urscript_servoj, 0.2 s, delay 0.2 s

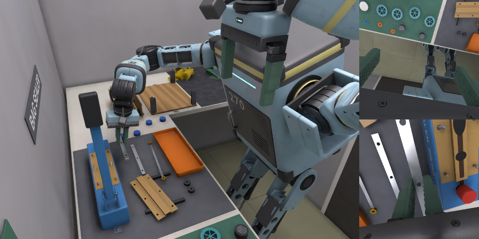R joints 100 40 -87 104 74 -85 -26, 509 -184 950, 17 0 -99, 99 1 17, 14. L joints 170 52 -105 101 134 -115 54, 334 289 1344, 0 0 -100, 0 -100 0, 110. Torso joints 466. Base. Camera 592 634 1529, -31 -79 -53, -93 37 -1
servoj([1.7437, 0.7058, -1.5193, 1.8216, 1.2894, -1.4796, -0.4601]) # right
rq_move(223) # right
servoj([2.9627, 0.9003, -1.8324, 1.7548, 2.3453, -2.0127, 0.9469]) # left
rq_move(0) # left
set_torso([0.466])
set_base([0.000, 0.000, 0.0000])

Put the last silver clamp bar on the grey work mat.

servoj([1.6474, 0.7539, -1.5955, 1.8205, 1.2266, -1.3752, -0.4776]) # right
rq_move(231) # right
servoj([2.9679, 0.8989, -1.8297, 1.7524, 2.3472, -2.0164, 0.9485]) # left
set_torso([0.465])
set_base([0.000, 0.000, 0.0002])
